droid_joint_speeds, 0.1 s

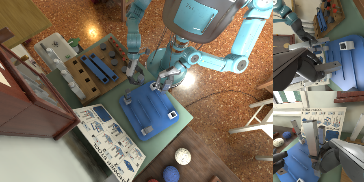R joints 38 18 -27 94 33 -70 64, 581 -93 929, 3 68 -74, 93 -28 -22, 19, tips 15 29 124, 20 62 126, 4 63 125. L joints 52 18 -58 102 15 -70 -16, 566 41 948, 59 32 -74, -43 90 5, 19, tips 14 -29 124, 22 -62 126, 4 -64 126. Torso joints 330. Base. Camera 910 -4 1732, -31 -9 -95, -48 88 7

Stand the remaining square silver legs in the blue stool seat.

[-0.07, -0.10, -0.08, 0.29, -0.39, -0.23, 0.38, 0.96, 0.000, 0.000, 0.000, 0.000, 0.000, 0.000, 0.000, 0.000, 0.000, -0.04, 0.05, 0.07, 0.04, -0.12, -0.14, 0.15, 0.96, 0.000, 0.000, 0.000, 0.000, 0.000, 0.000, 0.000, 0.000, 0.000, 0.000, -0.002, 0.004, 0.00]
